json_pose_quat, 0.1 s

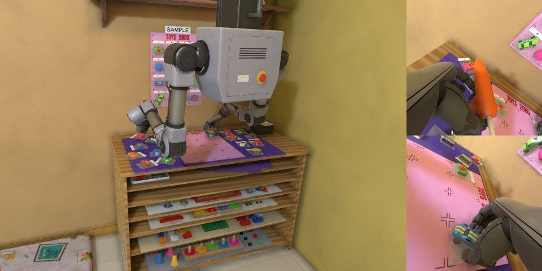R 557 -264 763, 0 0 -100, 63 77 0, 37, tips 15 20 124, 23 73 125, 5 72 125, -12 43 56, -28 41 50. L 511 146 875, 16 -87 -46, -89 -33 32, 29, tips 15 -15 124, 23 -74 126, 5 -45 63, -12 -43 56, -28 -40 51. Base. Camera -932 708 1357, 81 -49 -32, -51 -86 4
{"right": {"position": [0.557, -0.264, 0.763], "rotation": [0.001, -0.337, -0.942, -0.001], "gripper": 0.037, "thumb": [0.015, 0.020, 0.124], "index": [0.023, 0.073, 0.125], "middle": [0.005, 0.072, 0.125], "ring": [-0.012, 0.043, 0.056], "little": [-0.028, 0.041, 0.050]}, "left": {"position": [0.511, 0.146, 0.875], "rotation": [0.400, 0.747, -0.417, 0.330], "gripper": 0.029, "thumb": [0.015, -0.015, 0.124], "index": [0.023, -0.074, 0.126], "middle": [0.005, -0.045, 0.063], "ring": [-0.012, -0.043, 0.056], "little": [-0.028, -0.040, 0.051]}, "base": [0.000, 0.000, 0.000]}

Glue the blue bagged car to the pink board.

{"right": {"gripper": 0.042, "thumb": [0.015, 0.017, 0.124], "index": [0.023, 0.077, 0.125], "middle": [0.005, 0.076, 0.125]}, "left": {"gripper": 0.014, "thumb": [0.018, -0.027, 0.124], "index": [0.022, -0.061, 0.124], "middle": [0.005, -0.044, 0.064]}}
